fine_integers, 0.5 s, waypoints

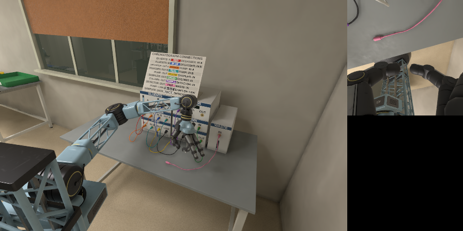R 454 -430 160, -29 7 -96, -55 -83 11, 18, tips 0 -22 158, 30 125 157, 0 20 160, -30 124 157. Base. Camera -340 -492 774, 88 13 -45, 16 -99 4
45431,-42968,15955,29475,-9122,-4609,1839,0,-2200,15769,3034,12493,15658,0,1969,16025,-3034,12442,15692,0,0,0

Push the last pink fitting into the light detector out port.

47261,-38573,10244,24507,-21081,-4635,1838,0,-2175,15759,3034,12508,15673,0,2043,15982,-3034,12461,15674,-9,-3,5
